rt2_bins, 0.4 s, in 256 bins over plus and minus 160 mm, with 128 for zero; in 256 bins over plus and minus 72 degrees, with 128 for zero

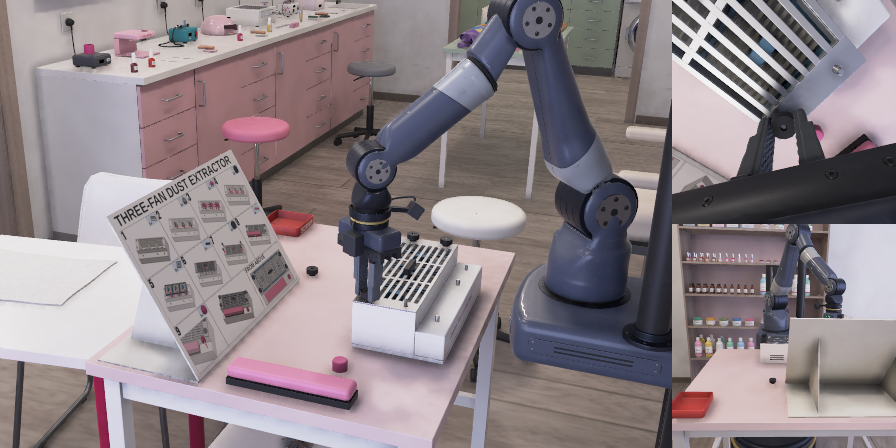R 400 245 109, 0 0 -100, -86 50 0, 22. Base. Camera -3 1469 718, 33 -87 -35, -93 -36 2

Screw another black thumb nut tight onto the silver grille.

0 128 128 128 128 128 43 224 128 128 128
